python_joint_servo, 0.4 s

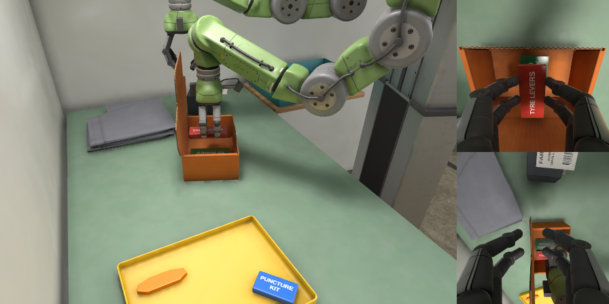R joints -7 -11 87 39 114 155 -58, 511 -144 237, 0 0 -100, -100 1 0, 31, tips 18 -24 146, 18 24 147, -18 24 147, -18 -24 147. L joints -29 -1 31 82 120 148 59, 440 -1 96, 0 0 -100, 1 100 0, 40, tips 18 26 146, 18 -29 146, -18 -28 146, -18 27 146. Torso joints 774. Base. Camera 427 812 540, -4 -84 -54, -100 5 0
right.servo_j([-0.124, -0.184, 1.520, 0.677, 1.993, 2.700, -1.017])
right.gripper.move(0.031)
right.move_thumb(0.018, -0.024, 0.146)
right.move_index(0.018, 0.024, 0.147)
right.move_middle(-0.018, 0.024, 0.147)
right.move_ring(-0.018, -0.024, 0.147)
left.servo_j([-0.507, -0.010, 0.540, 1.432, 2.095, 2.577, 1.022])
left.gripper.move(0.040)
left.move_thumb(0.018, 0.026, 0.146)
left.move_index(0.018, -0.029, 0.146)
left.move_middle(-0.018, -0.028, 0.146)
left.move_ring(-0.018, 0.027, 0.146)
torso.move(0.774)
base.move(0.000, 0.000, 0.000)

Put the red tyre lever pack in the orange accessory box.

right.servo_j([-0.124, -0.185, 1.521, 0.677, 1.992, 2.700, -1.018])
right.gripper.move(0.032)
right.move_middle(-0.018, 0.024, 0.146)
left.servo_j([-0.511, 0.047, 0.345, 1.438, 2.291, 2.313, 1.230])
left.gripper.move(0.025)
left.move_thumb(0.018, 0.017, 0.144)
left.move_index(0.018, -0.016, 0.144)
left.move_middle(-0.018, -0.015, 0.143)
left.move_ring(-0.018, 0.016, 0.143)
